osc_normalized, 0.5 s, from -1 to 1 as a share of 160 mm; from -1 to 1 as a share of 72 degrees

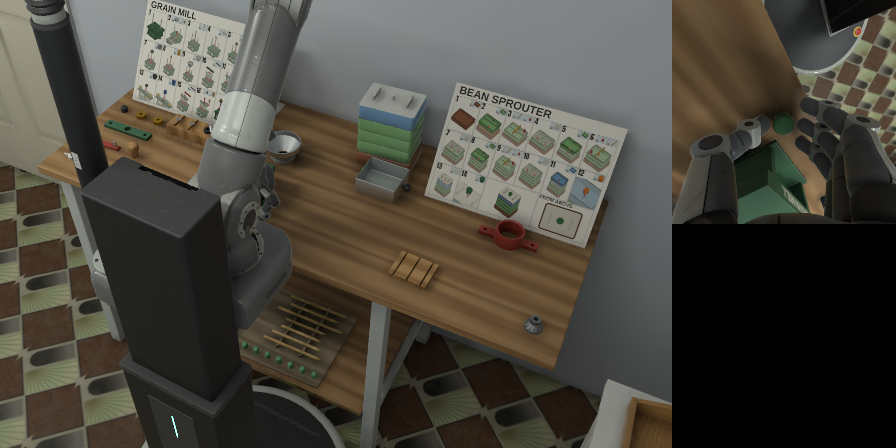R 346 157 32, -10 6 -99, -87 48 12, 37, tips 0 -31 176, 30 29 178, 0 29 178, -30 28 178. Base. Camera -669 -621 1282, 63 33 -70, 48 -87 2

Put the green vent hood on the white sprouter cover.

[0.000, 0.000, 0.000, 0.000, 0.000, 0.000, 0.65, 0.000, 0.034, 0.001, 0.000, -0.037, 0.000, 0.000, -0.032, 0.004, 0.000, -0.027, 0.006, 0.000, 0.000, 0.000]
